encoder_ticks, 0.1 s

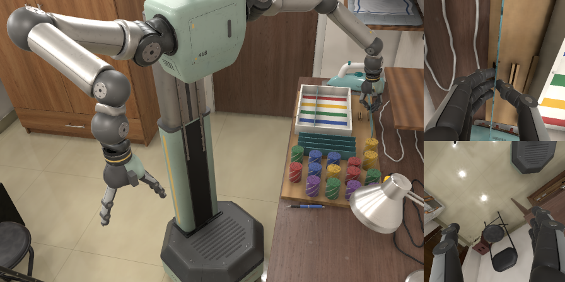R joints -12 119 3 106 -72 24 23, 421 -522 1188, 0 0 -100, 0 100 0, 126, tips 0 -75 145, 23 74 147, 0 74 147, -23 74 147. L joints 42 79 -87 59 -40 10 113, 343 731 839, 9 8 -99, -81 -58 -12, 0, tips 0 10 145, 23 -6 147, 0 -6 147, -23 -6 147. Torso joints 886. Base. Camera 1081 -757 1880, -63 47 -61, 64 76 -7
1915,3399,2077,3250,1231,2323,2312,126,0,-75,145,23,74,147,0,74,147,-23,74,147,2526,2944,1054,2724,1596,2165,3330,0,0,10,145,23,-6,147,0,-6,147,-23,-6,147,886,0,0,2048

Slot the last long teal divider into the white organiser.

1918,3398,2075,3251,1230,2323,2311,126,0,-75,145,23,74,147,0,74,147,-23,74,147,2526,3033,1071,2861,1583,2128,3359,0,0,-14,130,23,8,140,0,8,140,-23,7,140,886,0,0,2048
